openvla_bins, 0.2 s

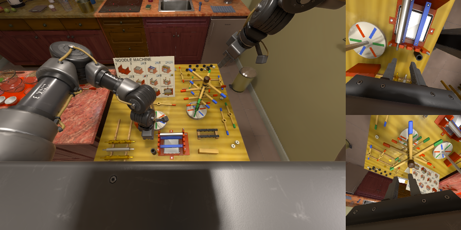R 221 -231 505, -18 16 97, -71 67 -24, 26. L -115 105 631, 1 50 87, 3 87 -50, 36. Base. Head 0 60. Camera 753, 0 -50 -87

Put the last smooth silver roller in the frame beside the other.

128 128 128 128 128 128 60 93 135 121 128 128 128 84 128 128 128 128 128
